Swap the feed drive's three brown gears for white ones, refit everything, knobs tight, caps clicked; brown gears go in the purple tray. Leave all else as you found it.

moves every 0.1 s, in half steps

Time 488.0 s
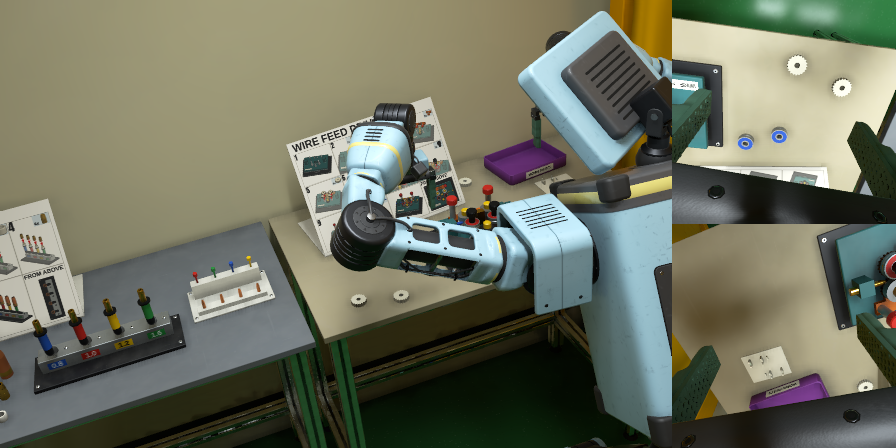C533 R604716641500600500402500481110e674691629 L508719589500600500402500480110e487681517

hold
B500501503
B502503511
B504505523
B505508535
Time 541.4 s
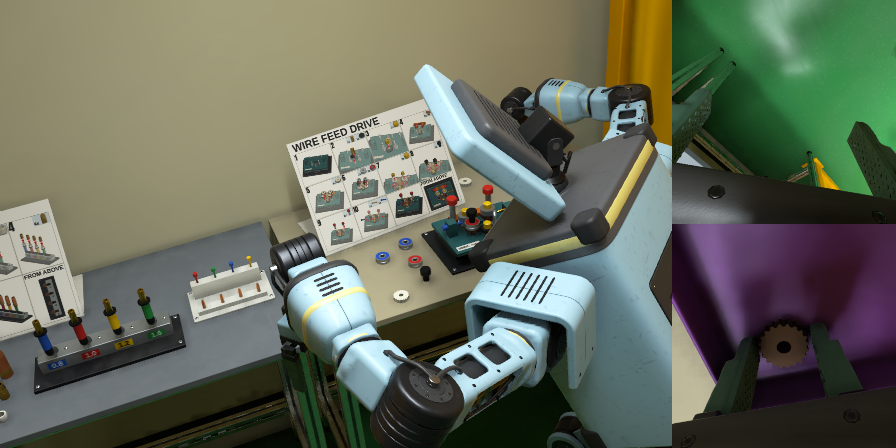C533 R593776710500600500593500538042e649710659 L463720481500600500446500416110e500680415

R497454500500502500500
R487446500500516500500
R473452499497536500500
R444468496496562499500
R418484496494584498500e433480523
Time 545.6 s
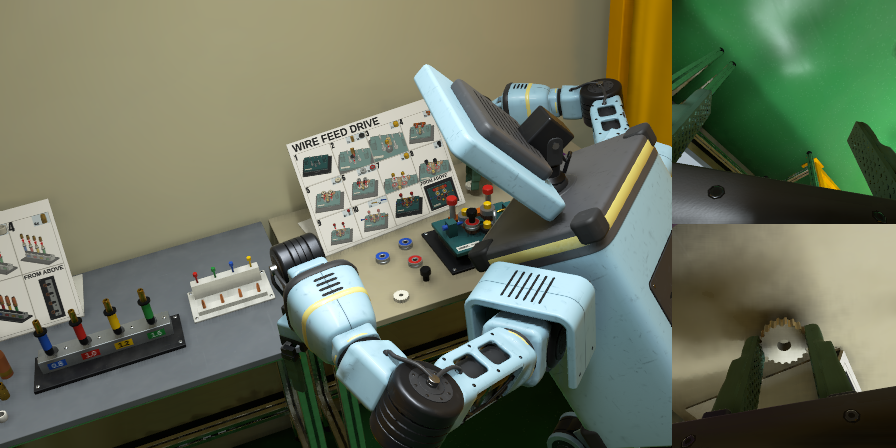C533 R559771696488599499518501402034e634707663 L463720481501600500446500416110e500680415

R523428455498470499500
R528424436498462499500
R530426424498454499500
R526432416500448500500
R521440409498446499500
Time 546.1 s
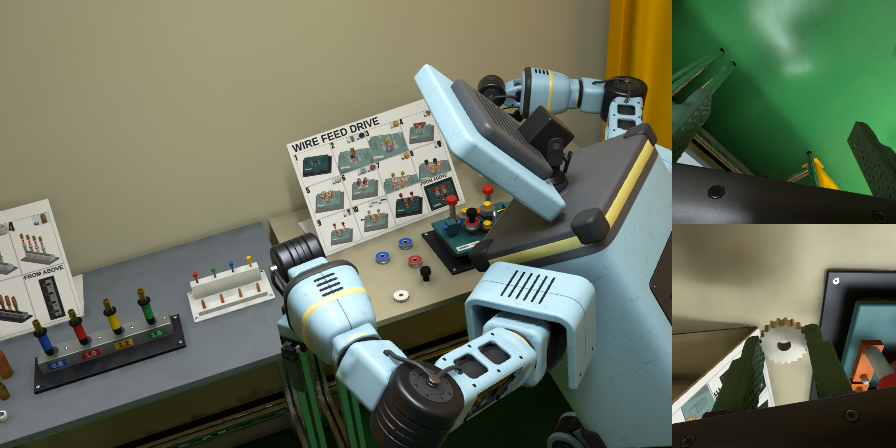C533 R566751676489599495556501417034e645706660 L463719481500600500446500416110e500680415

R515448402498444499500
R507456395498444499500
R498468393498444499500e493484499
R492480391498444499500e481478505
R485498393498448499500
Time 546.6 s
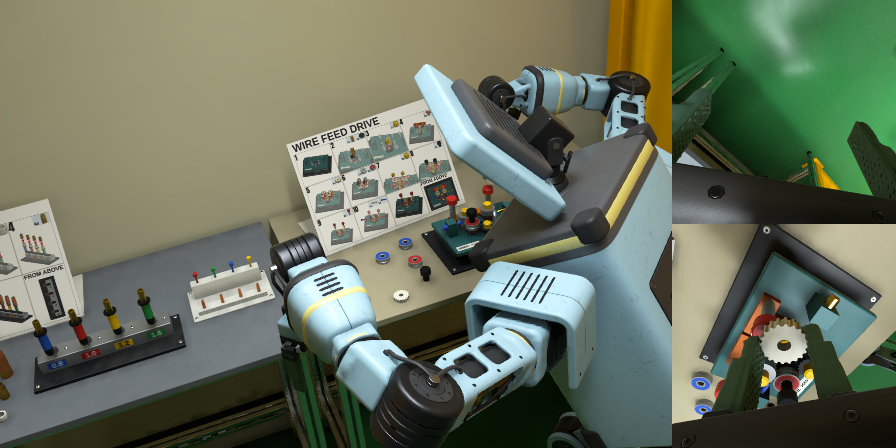C533 R566742649494599491589501455034e645703660 L463719481500600500446500416110e500680415

R480514400498452499500
R484522423497460500500
R489522450497468500500
R493514477499480502500
hold
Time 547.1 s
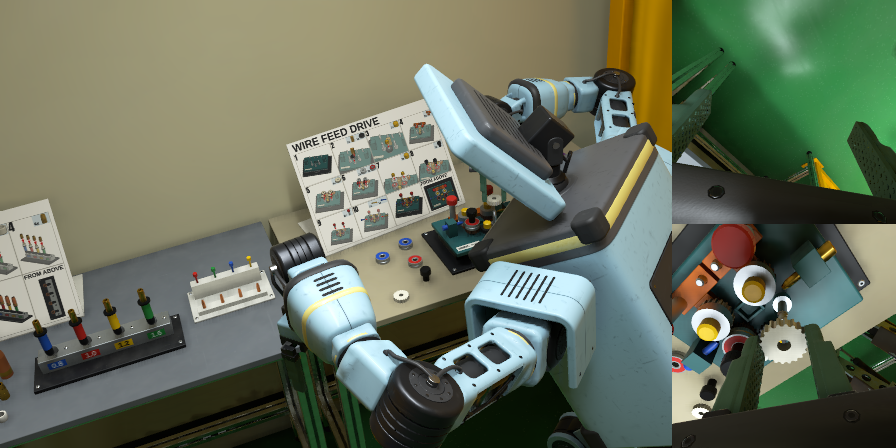C533 R563746634497599489598501483034e638701662 L463720481501600500446500416110e500680415

R498500499500500500500
R500500500
hold
R500504500
R500516500
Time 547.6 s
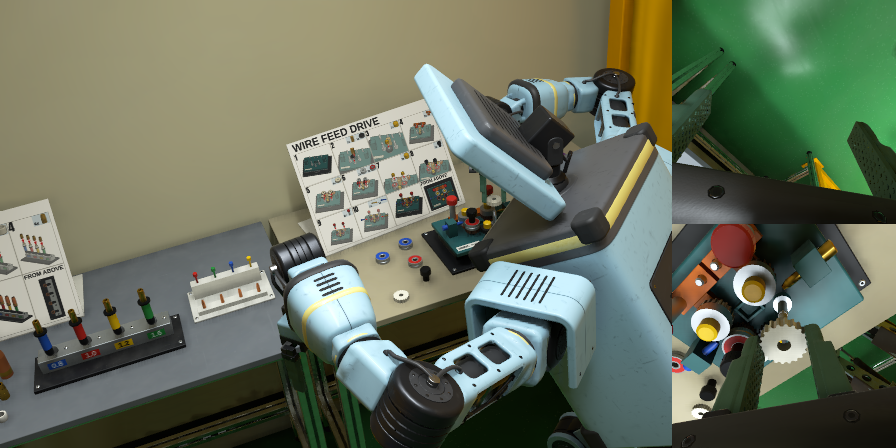C533 R563747634497599489598501482034e637701662 L463719481500600500446500416110e500680415

R500530500499500502500
R500530500
R500526500
R500524500
R500526500
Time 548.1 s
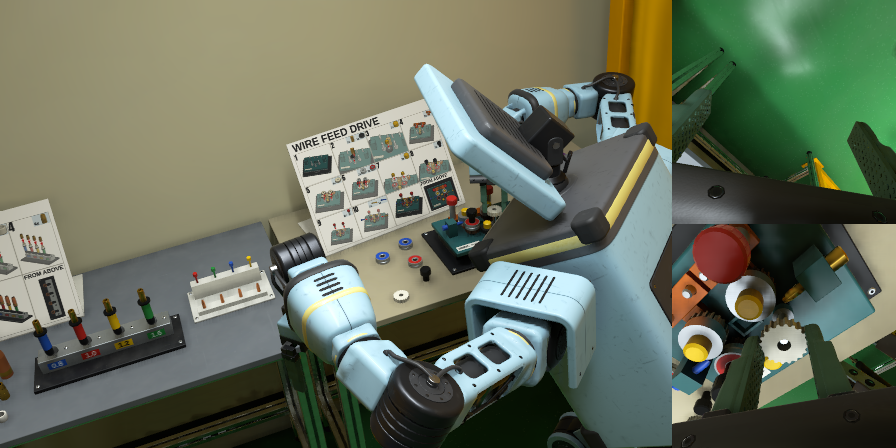C533 R563755634497599488598501482034e638703662 L463719481500600500446500416110e500680415

R500530500
R500534500
R500532500e498502499
R500524500
hold
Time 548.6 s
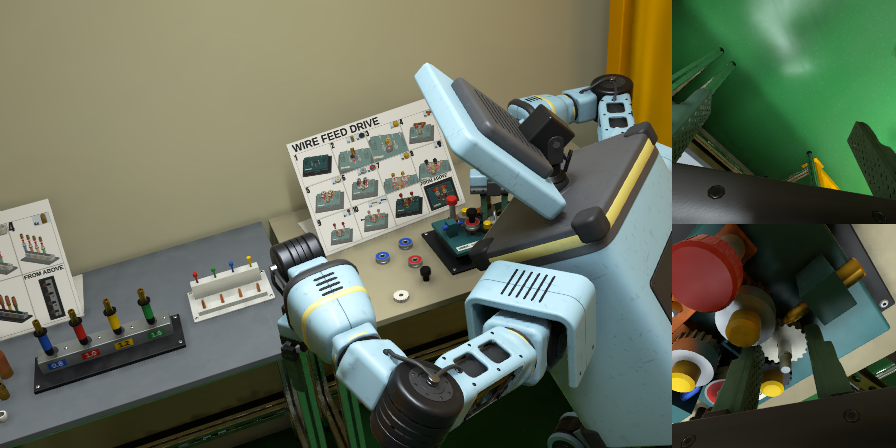C533 R563762634497599488598501482034e638704662 L463719481500600500446500416110e500680415

R501504498
hold
hold
R501504498498500499514
R501504498498500499509
R500502500500500500500
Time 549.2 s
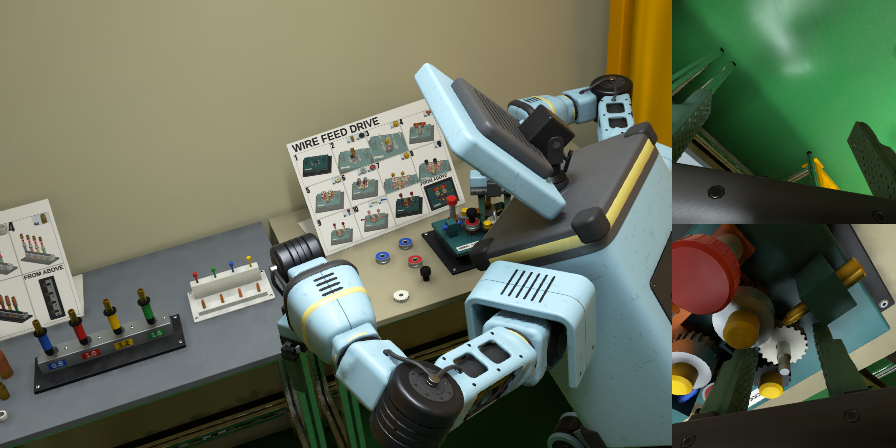C533 R563762634497599488598501482043e638704662 L463720481501600500446500416110e500680415

hold
R500488500
R500468500
R500446500
R499426502
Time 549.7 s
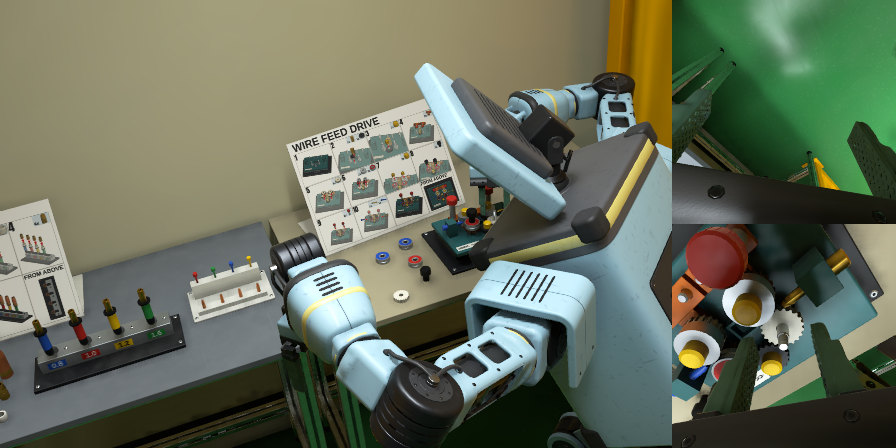C533 R563754634497599488598501482043e638703662 L463719481500600500446500416110e500680415

R484426497
R462444490501500498500e452462505
R436466484504500498500
R414480480506502499500
R404494477504502498500
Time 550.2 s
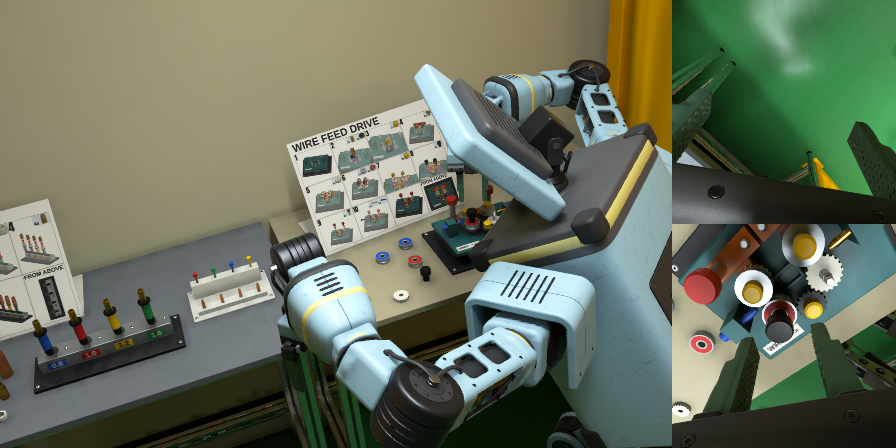C533 R547742630498600491598501481043e623694663 L463719481500600500446500416110e500680415

R399506476504502498500
R401520477506504499500
R405536478507504501500e400490481
R414552480
R421566483504502501500
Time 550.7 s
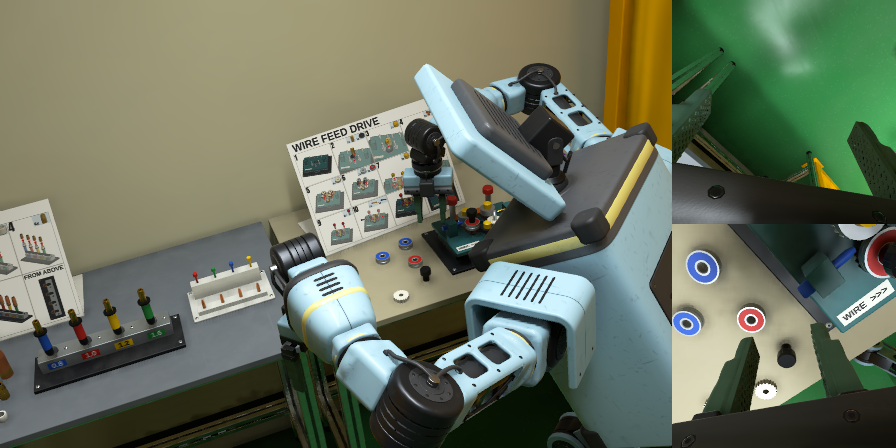C533 R522751624499600495598500479043e594691660 L463719481500600500446500416110e500680415

R436578487506504499500
R452586490506504499500
R467580494504502501500
R481560498504500501500
R493536499
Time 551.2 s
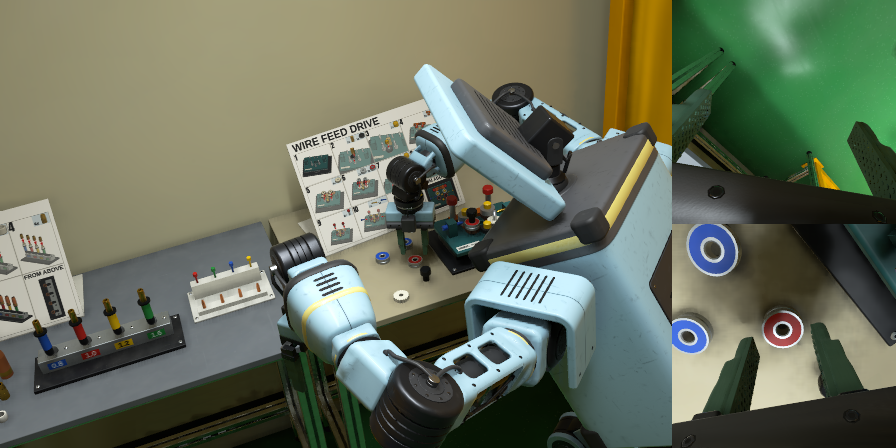C533 R512770622500600500597500477043e580699655 L463719481500600500446500416110e500680415

R500516500502502501500
hold
hold
hold
R497514500e496498499
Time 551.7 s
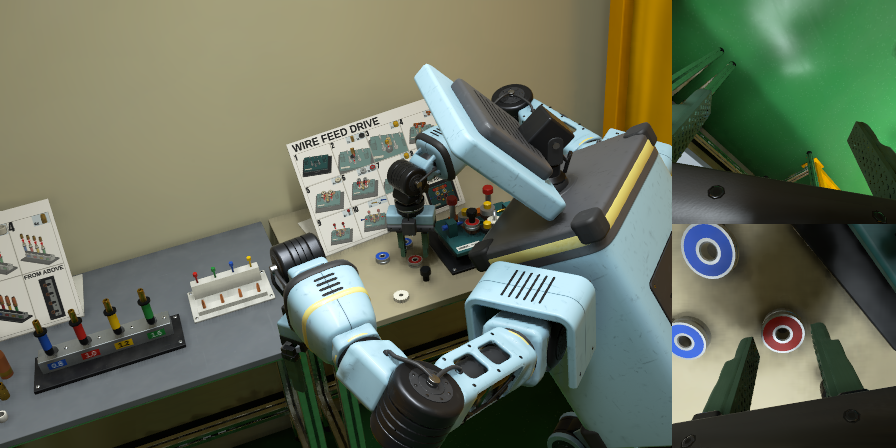C533 R512771622499600500597501476043e579700655 L463719481500600500446500416110e500680415

R497530500
R500530500
R500518500
R500510500
hold
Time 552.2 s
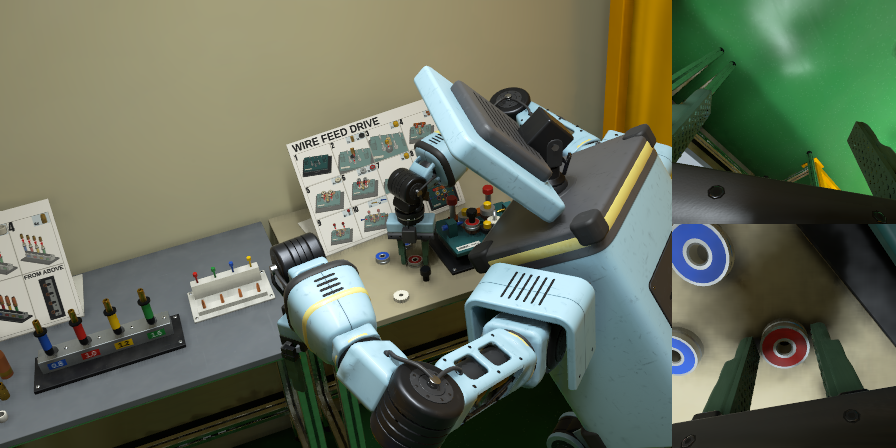C533 R511777623499600500597501476043e578702655 L463719481500600500446500416110e500681415

hold
R500500500500498500460
R500500500500500500460
R500500500500500500464
hold
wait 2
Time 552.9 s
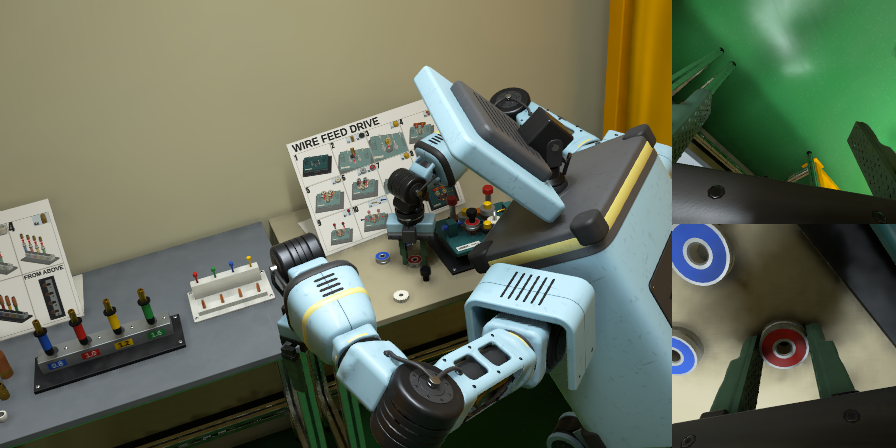C533 R511777622499600500597501477036e578702655 L463719481500600500446500416110e500681415

R500480500
R503458500
R509432502500498500500
R519416505
R538412510500496500500
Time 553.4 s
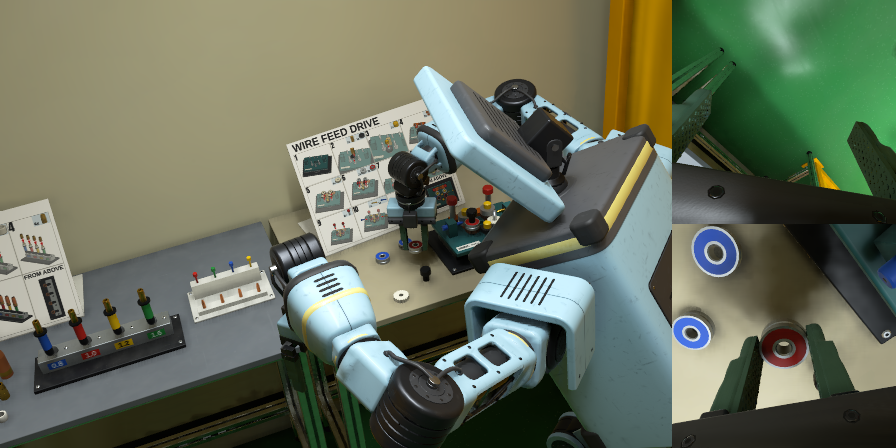C533 R513764623499600500597501478036e582696656 L463720481501600500446500416110e500681415

R554418513500494500500
R569430517498494499500e570466518
R577440518500494497500
R586452520501494498500
R591464521500492500500
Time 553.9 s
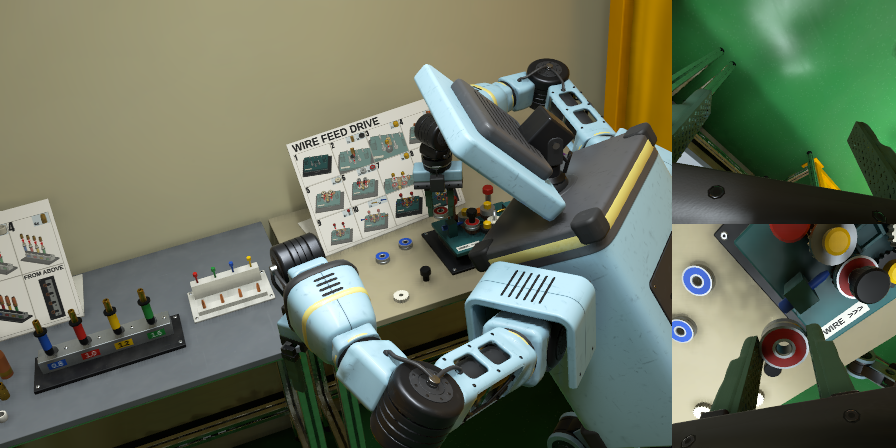C533 R532746627499600501599501483036e602689661 L463720481501600500446500416110e500680415

R595474522498492499500
R596486523498494499500
R592504523500494497500
R583516521501494498500
R564520516500496500500
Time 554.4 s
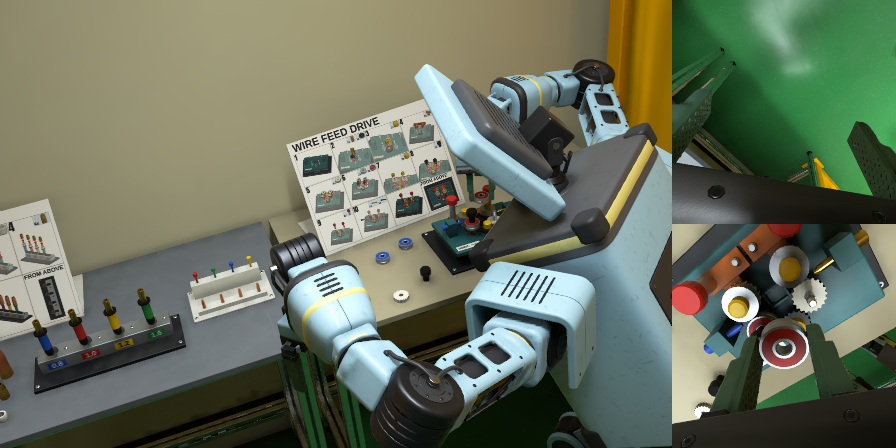C533 R557744633499600500599501490036e628695663 L463720481501600500446500416110e500680415

R541518510500496500500
R519512505
hold
hold
hold
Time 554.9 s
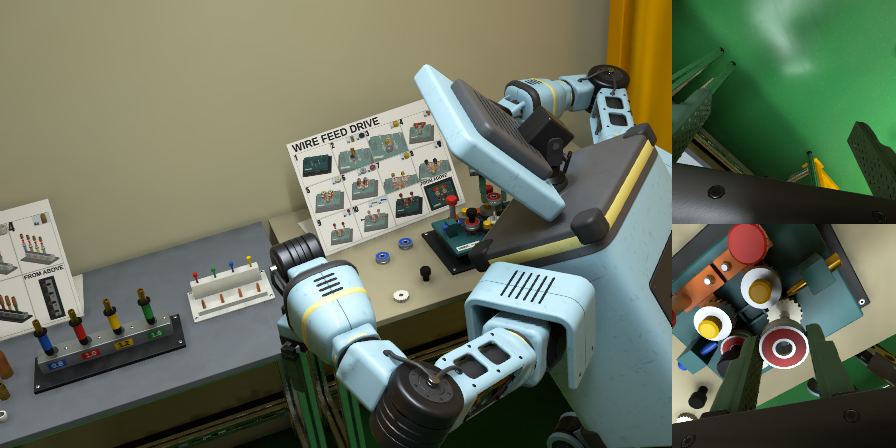C533 R563746634499600500600501491036e634698662 L463720481500600500446500416110e500680415

R500514500
R500528500
R501530498
R500524500
R500520500
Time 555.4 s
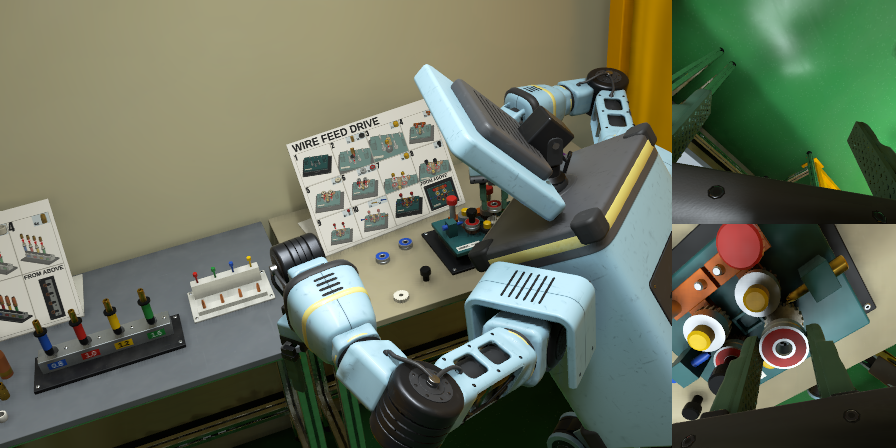C533 R563752634499600500600501491036e634700663 L463719481500600500446500416110e500680415

R500518500
R500524500e498498499
R500530500
R500524500
R500516500
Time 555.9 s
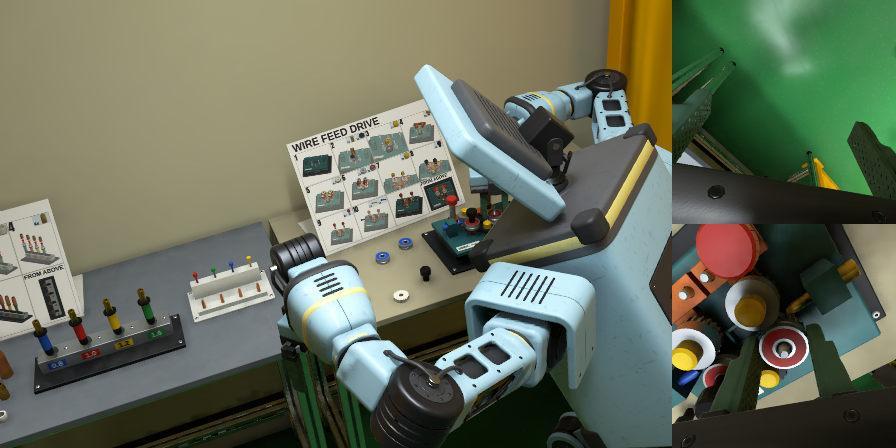C533 R563759634499600500600501491036e634701663 L463720481500600500446500416110e500680415

R500506500
R500502500
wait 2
R500504500498500499514
R500504500498500499507
hold
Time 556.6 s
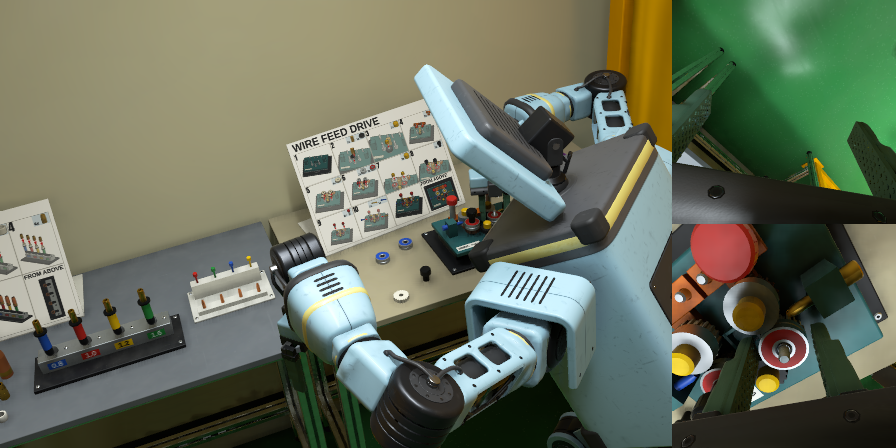C533 R563760634500600500600500491043e634701663 L463720481500600500446500416110e500680415

hold
R500488500
R500468500
R500448500
R498432499500496500500
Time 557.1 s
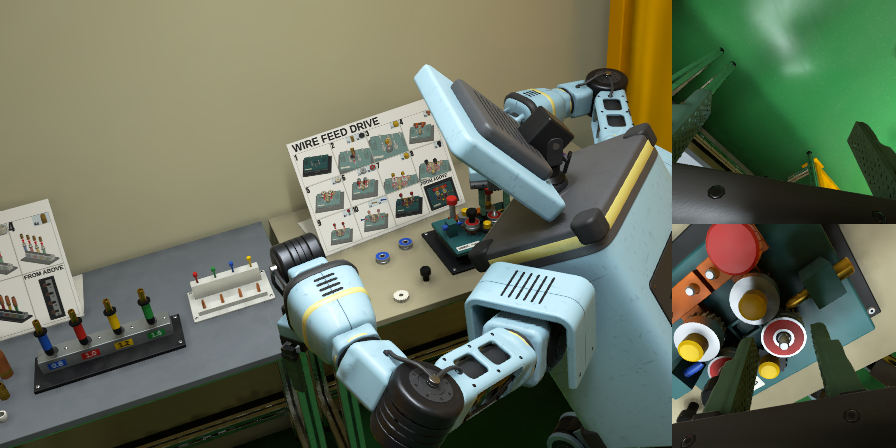C533 R563754634500600500600500491043e635700663 L463719481500600500446500416110e500680415

R485434490500480500500
R460450476500458500500
R438470463500438500490e419460502
R425484453500424500500e404460498
R419496448500414500500e397470494
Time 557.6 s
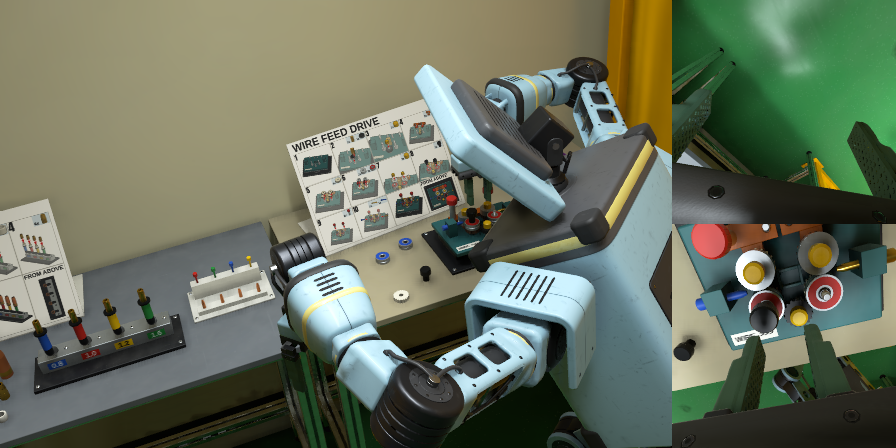C533 R551742627500600500594500535033e619691663 L463720481500600500446500416110e500680415

R418510449500406500500e395486490
R419522451500402500500e399496486
R422534450500398500500
R427546454499398502500
R433558459499400502500
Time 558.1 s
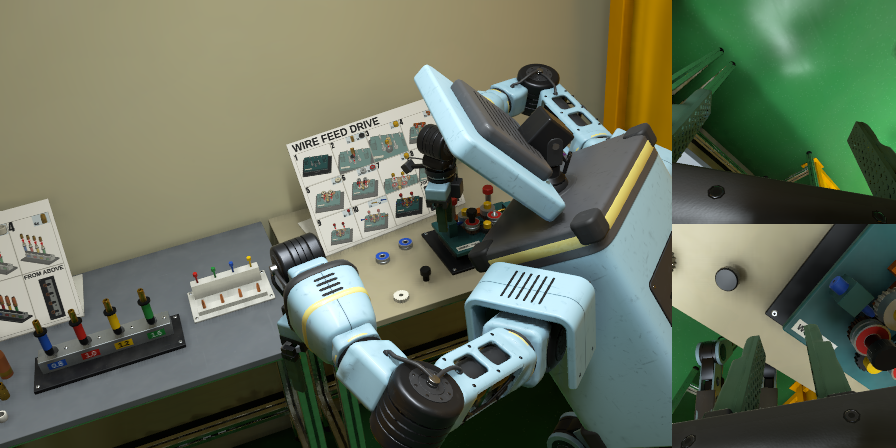C533 R529749614501600500529500596033e591691659 L463720481500600500446500416110e500680415

R440566462500406503500e428534478
R448570469500412503500e441536481
R462564477499422502500e458532485
R477552487499434502500
R487530494500454503500
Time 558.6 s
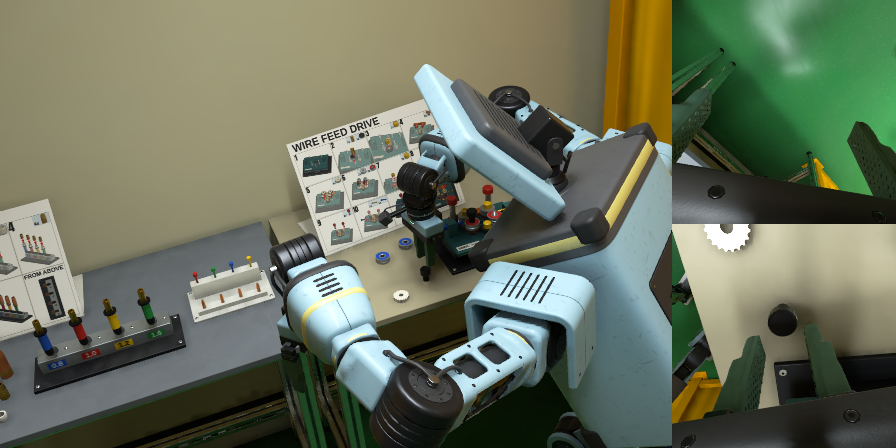C533 R517765606500600500453500588033e576700654 L463720481501600500446500416110e500680415

R496512499499478502500
hold
R500500500
hold
R501510498
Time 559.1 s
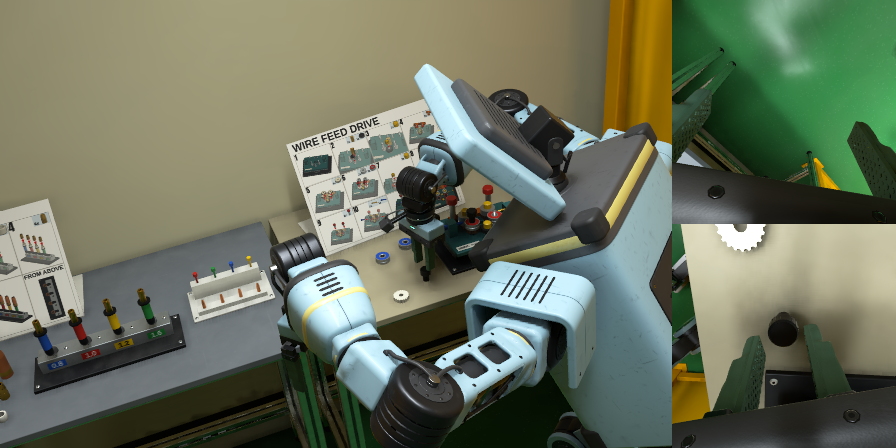C533 R516767606499600500445500583033e576701654 L463719481500600500446500416110e500680415

R501526498
R501534498
R502530501
R500518500
hold
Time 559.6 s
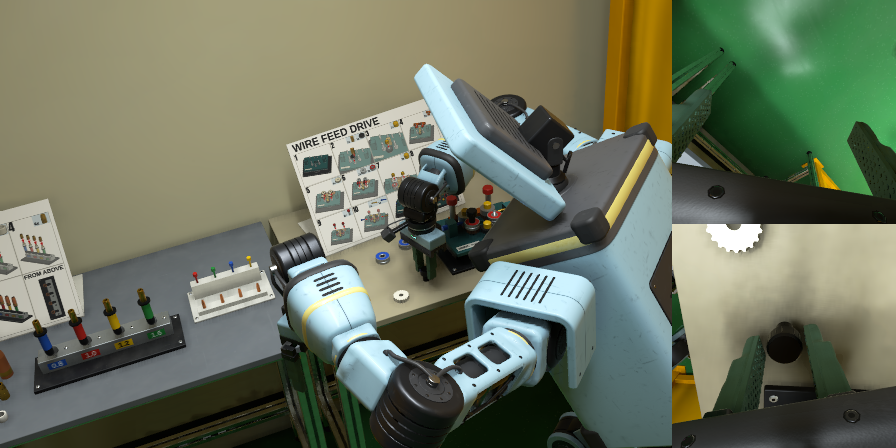C533 R516773606499600500445500583033e575705654 L463720481500600500446500416110e500680415

hold
R499500502502500501467
hold
hold
hold
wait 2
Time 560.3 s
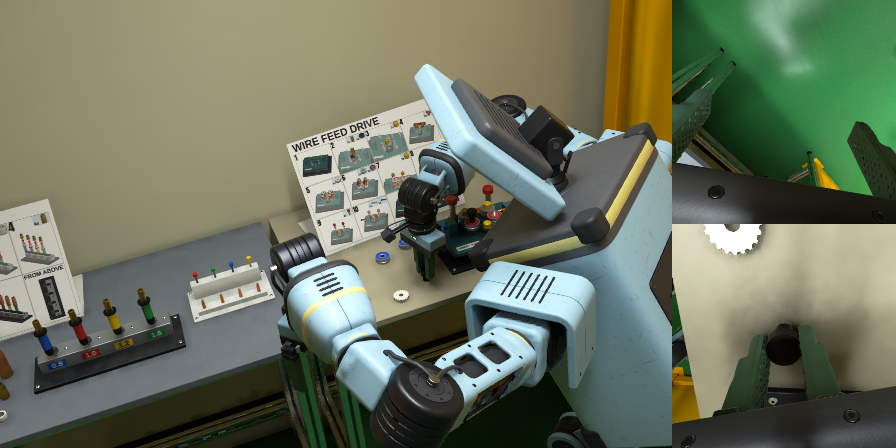C533 R516774606499600500445499583024e575705654 L463719481500600500446500416110e500680415

R500480500
R504458501500494500500
R520442511500472500500
R537434522500448497500e540464517 Le500502500
R549428532500432497500e557464522
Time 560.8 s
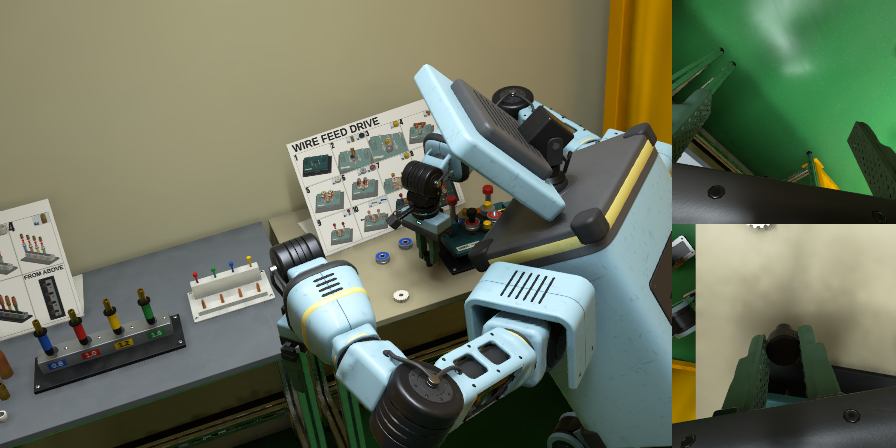C533 R520762608499600500429499571024e580699656 L463720481501600500446500416110e500680415

R558428536500420500500e570472525
R563432540500410500500e577482526
R567438544500402497500e579488523
R569444545500400497500e583494521
R573452546501400498500e584502516
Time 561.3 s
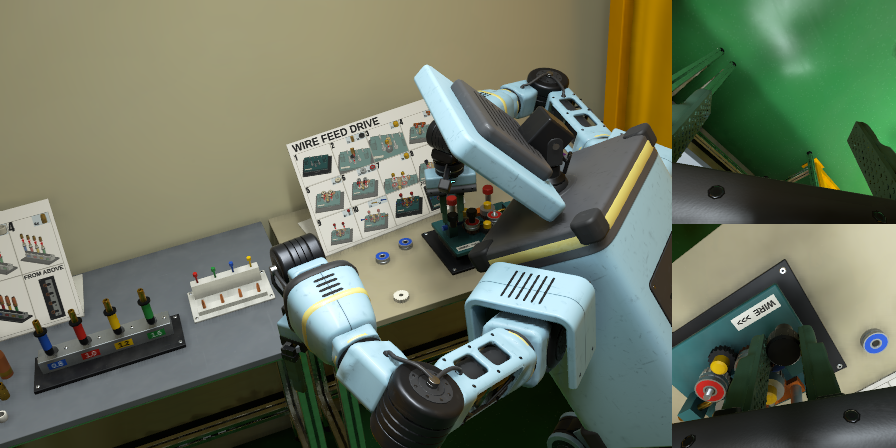C533 R538744619499600500400499494024e601695662 L463720481501600500446500416110e500680415

R576466548500402500500e592506513
R579482548501404498500
R576504548501410498500
R572526545500414500500
R555536534498424499500
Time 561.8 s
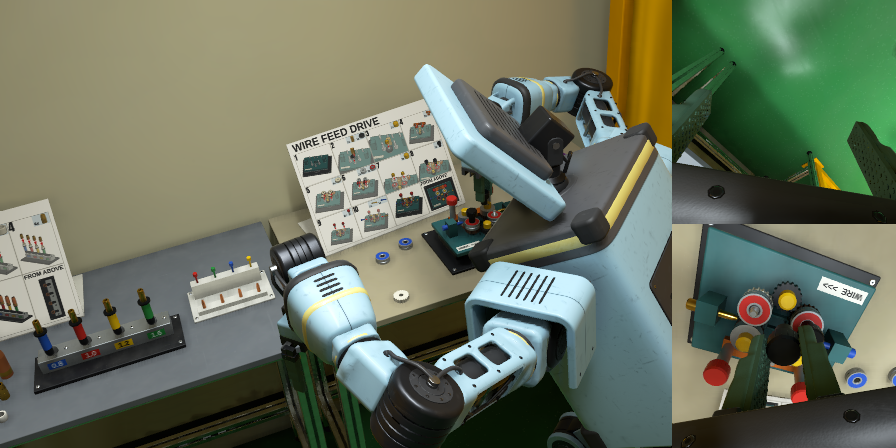C533 R558742631499600500441499420024e627701664 L463720481501600500446500416110e500680415

R532532521500436500500
R514520508501460498500
hold
R500500500500498500500
hold
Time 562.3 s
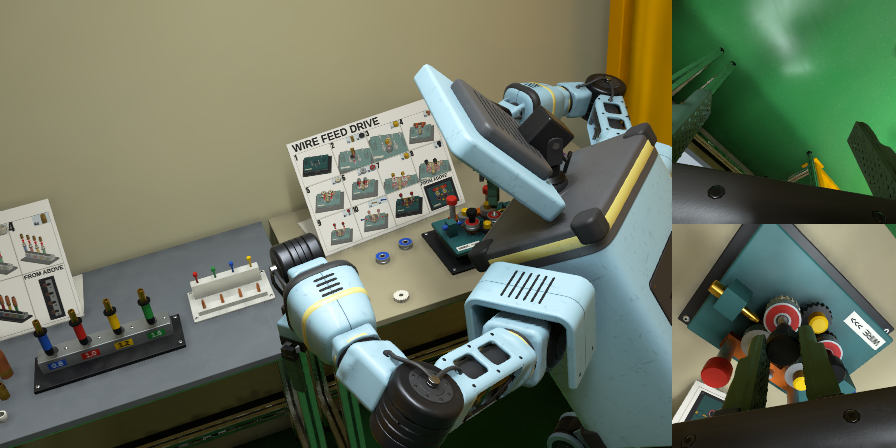C533 R563747634500600500468500405024e633704663 L463720481500600500446500416110e500680415

R500500500
R502508501498500499500
R502518501498500496500
R500520503
R499516502
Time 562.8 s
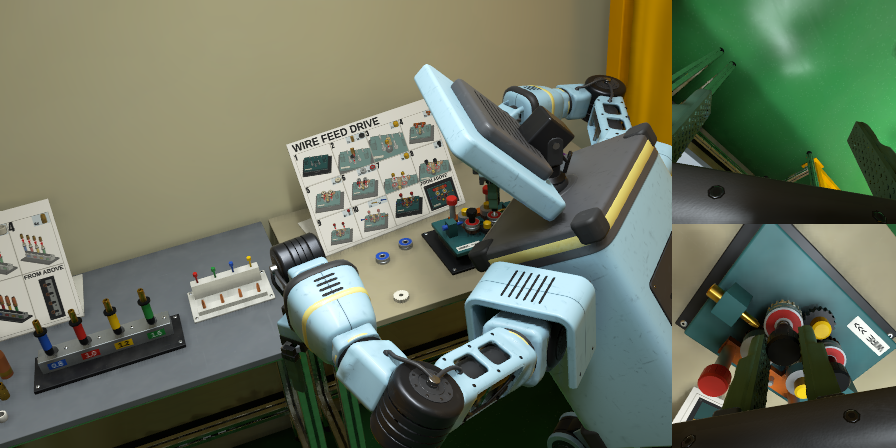C533 R563749634501600499468499405024e633705663 L463720481500600500446500416110e500680415

R500514500
R501514498
R500510500
hold
hold
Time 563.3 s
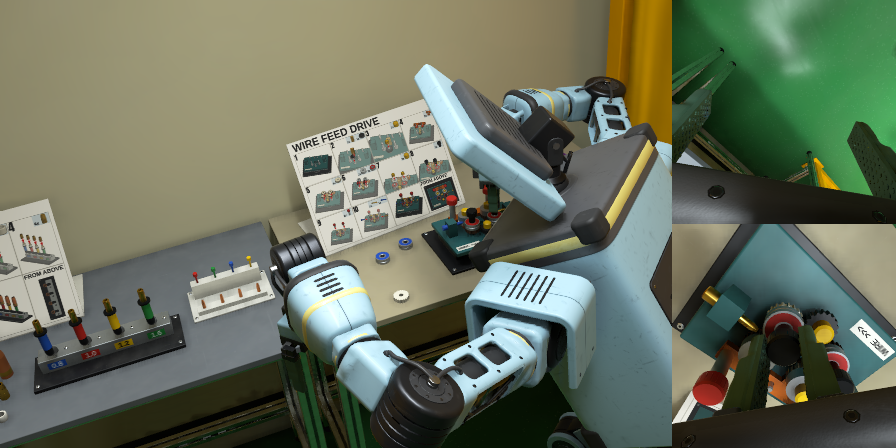C533 R563752634501600499468500405024e633706663 L463719481500600500446500416110e500680415

R500504500500544500500e503496500
R500504500500588500500
R500504500501606498500
R499504502501608498500e500496500 Le502500501
R500504503501608498500
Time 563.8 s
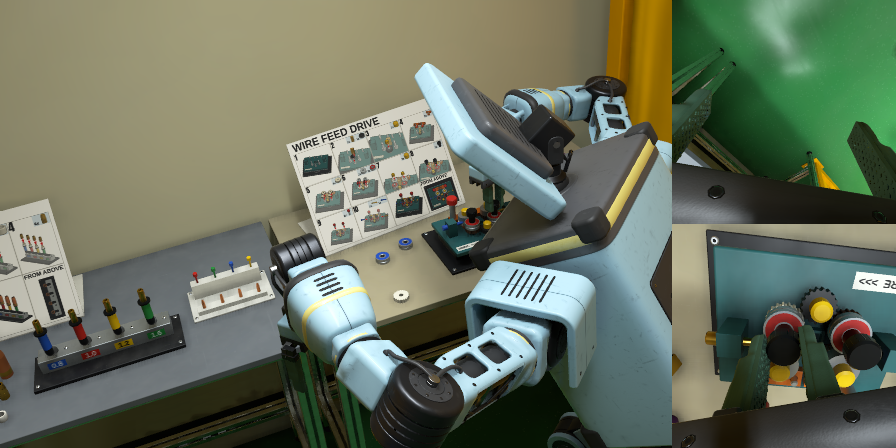C533 R563752634500600499414500449024e634705663 L463720481501600500446500416110e500680415

R502504501503608497500
R502504501501608496500
R502504501501608496500e496496499
R502504501501608496500
R502504501501608496500
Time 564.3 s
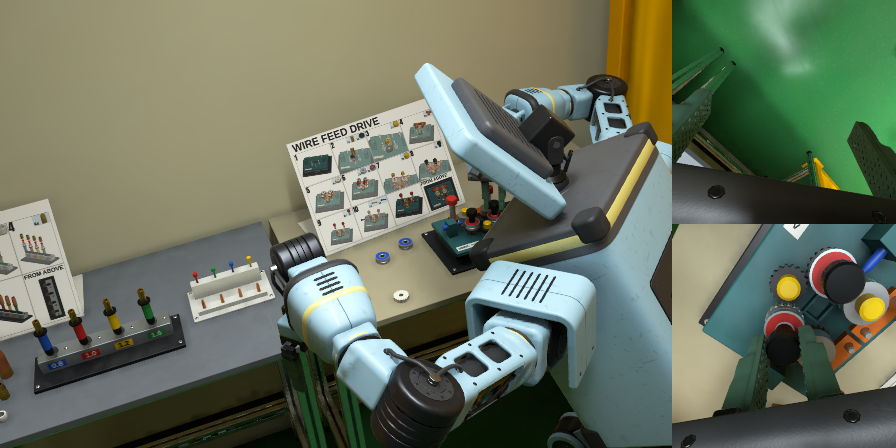C533 R563752634500600499411500546024e634704663 L463719481500600500446500416110e500679415

R502504501501608496500
R502504501501608496500e494494501 Le502500501
R502504501501608496500
R502504501501608496500
R502504501501608496500
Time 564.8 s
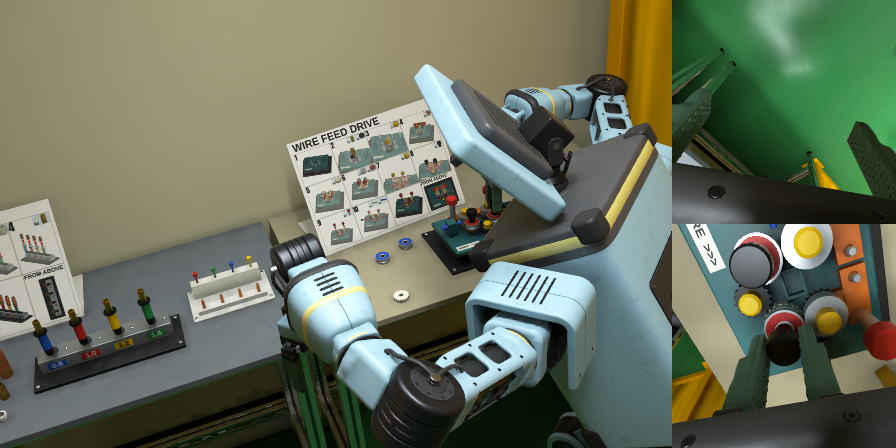C533 R563752634500600499491501600024e634704663 L463720481501600500446500416110e500679415

R502504501501608496500e496494499
R502504501501606496500
R502504501501608496500
R502504501501608496500
R502504501501608496500
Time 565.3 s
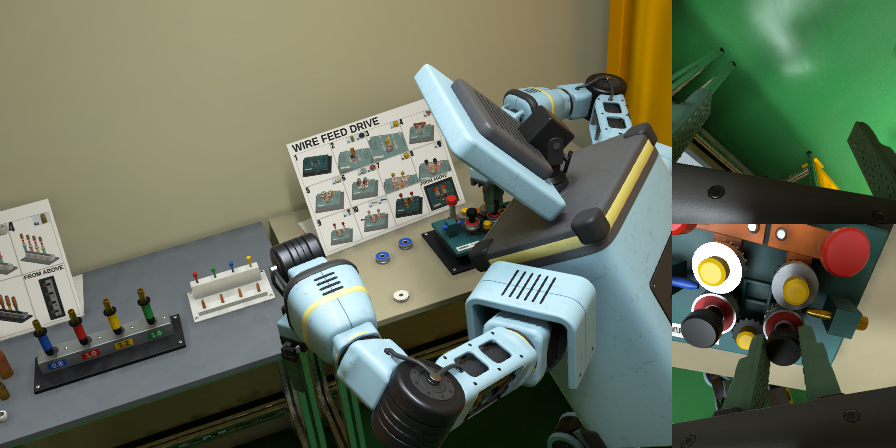C533 R563752634500600499579500561024e634704663 L463720481500600500446500416110e500679415

R502504501501608496500e498494499
R502504501501608496500
R502504501501606496500
R502504501501606496500
R502504501501608496500e496496499
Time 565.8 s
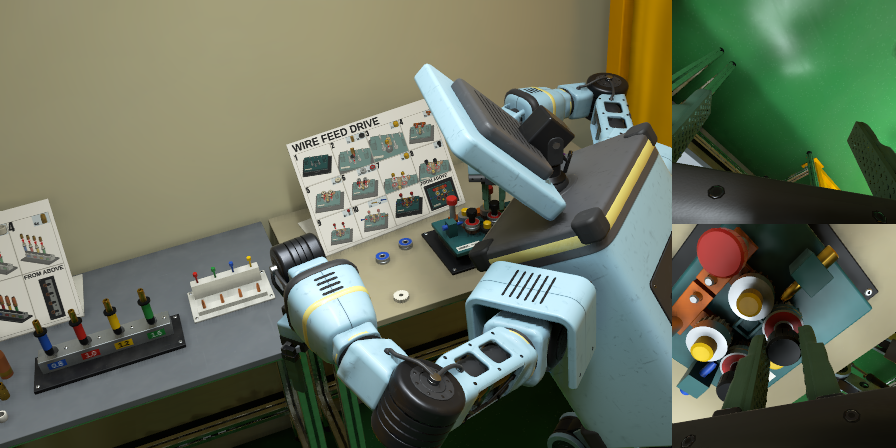C533 R563752634500600498594500466024e634703663 L463720481500600500446500416110e500679415

R502504501502600494514
R502504501501562496509
R500502500500522497500
hold
R500500500498492499500
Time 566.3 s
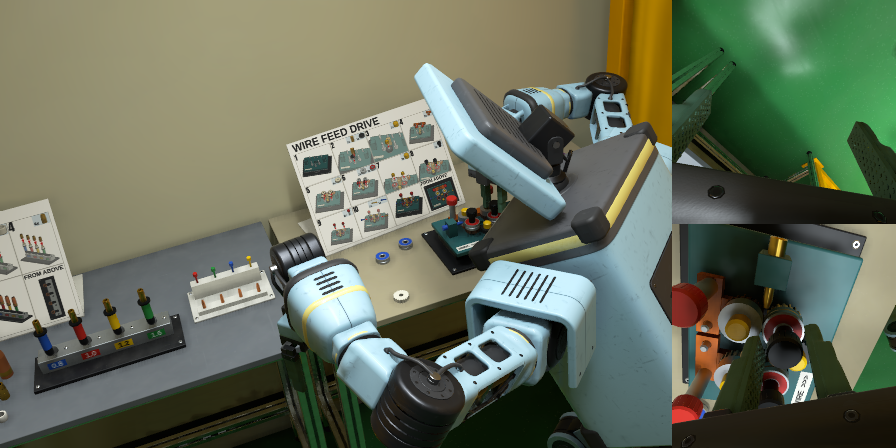C533 R563753634501600499568498426033e634703663 L463720481500600500446500416110e500679415

R500500500500454500500
R500500500499412502500
R500500500499392502500e498498499
R500500500499390502500
R500500500499390502500
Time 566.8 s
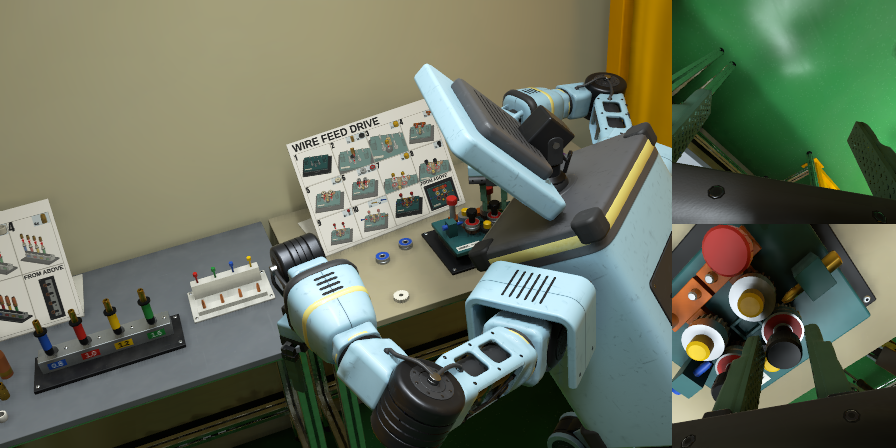C533 R563753634501600499600499492033e634703663 L463720481501600500446500416110e500679415

R500500500499388502500
R500500500497388503500e500498500 Le500502500
R500500500497390503500
R500500500499390502500
R500500500499390502500
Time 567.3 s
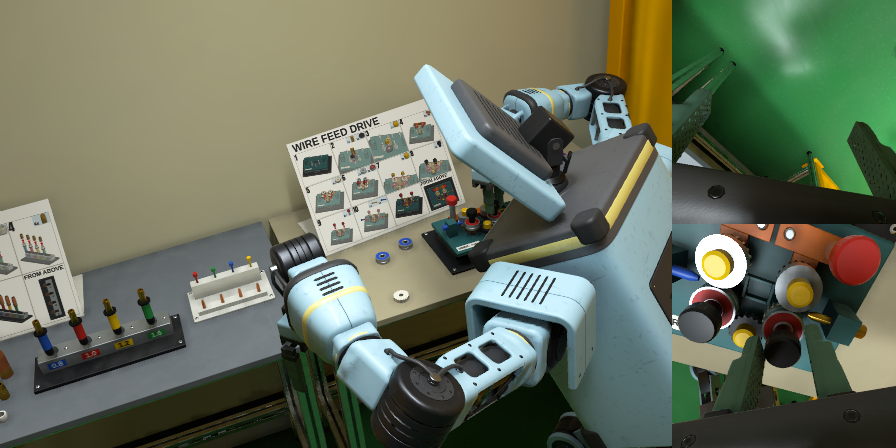C533 R563753634501600499557500582033e633704663 L463719481500600500446500416110e500680415

R500500500499388502500e501496498
R500500500499388502500
R500500500497390503500
R500500500497390500500
R500500500499390502500
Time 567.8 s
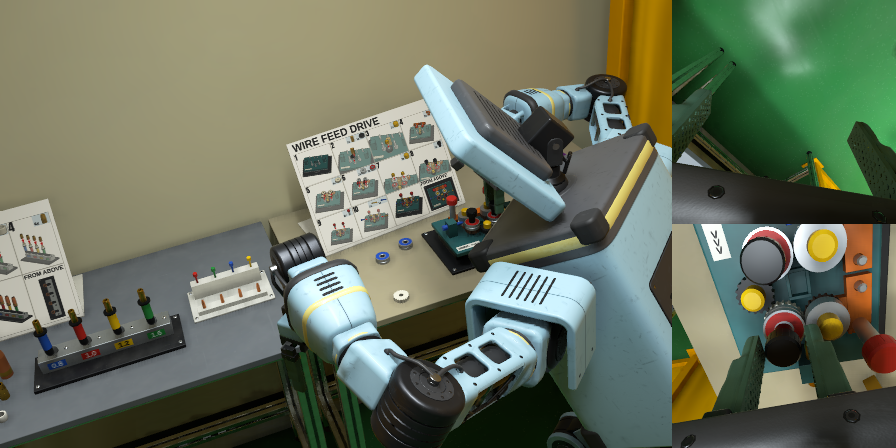C533 R563752634501600499458501591033e633704663 L463719481500600500446500416110e500680415

R498500499499388502500e500500500
R500500500499388502500
R500500500499390502500
R500500500497390503500e504502498
R500500500497388500500
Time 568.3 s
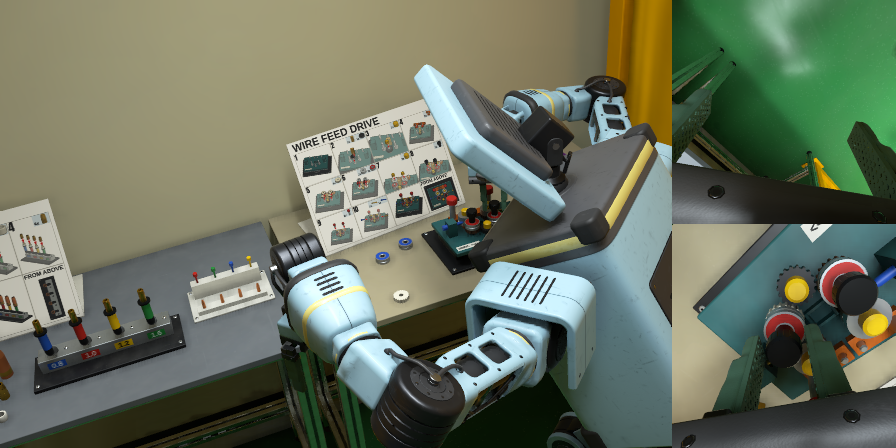C533 R563753634501600499400501510033e634705663 L463719481500600500446500416110e500680415

R500500500499388502500
R500502500499390502500e500500500
R500500500499390502500
R500500500499396502500
R500500500499434502500
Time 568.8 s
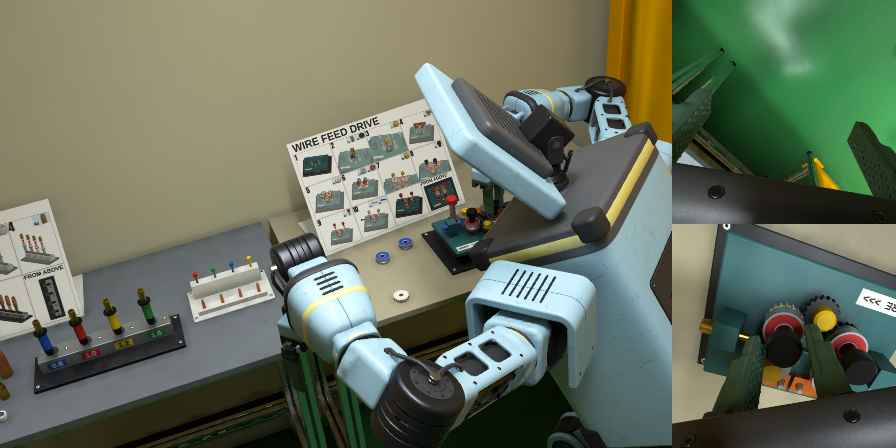C533 R563753634501600499440499420033e634705663 L463720481500600500446500416110e500679415

hold
hold
R500500500498500499467
hold
hold
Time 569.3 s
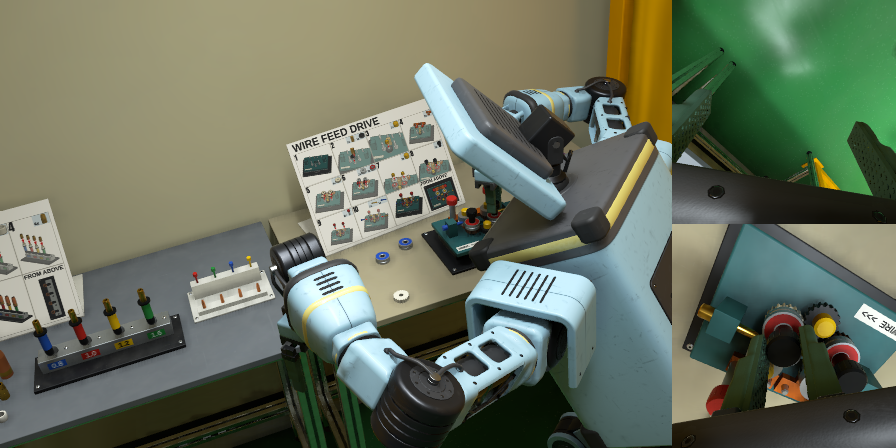C533 R563752634501600498449499414025e633706663 L463720481501600500446500416110e500679415

hold
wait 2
R502502501501546498500e500494500 Le502500501
R502502501503592497500
R502502501503610497500
R502502501503612497500
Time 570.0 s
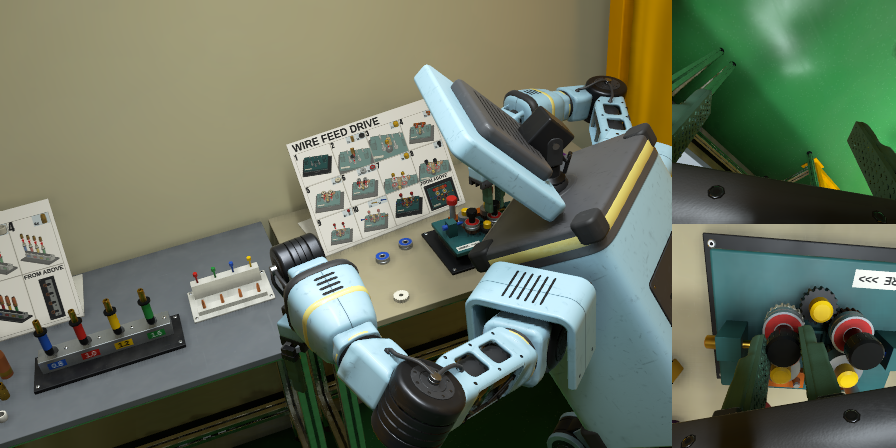C533 R563752634500600498412499453024e634705663 L463720481501600500446500416110e500679415

R502502501503612497500e498496499
R502502501503612497500 Le496508499
R502502501502612494500
R502502501502610494500e494494501 Le496506502
R500502500501610496500
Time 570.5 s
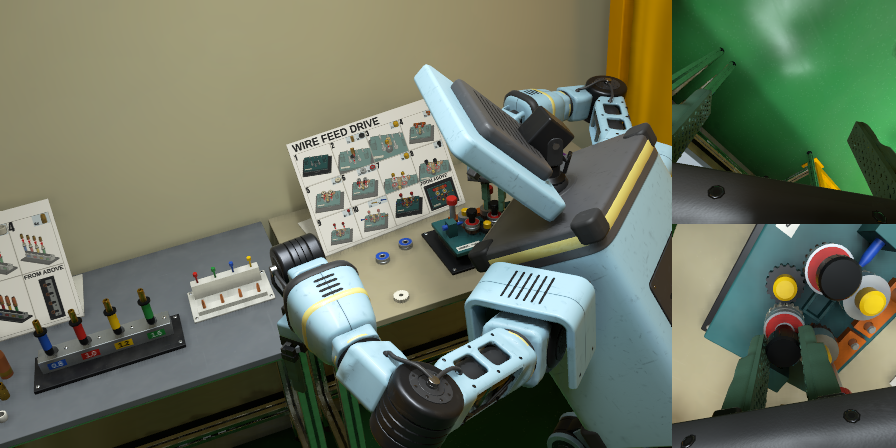C533 R563753634500600499415501553024e634705663 L463719481500600500446500416110e500680415

R500502500501612496500
R500502500501612496500
R500502500500612497500e498496499
R500502500500610497500
R500502500500610497500
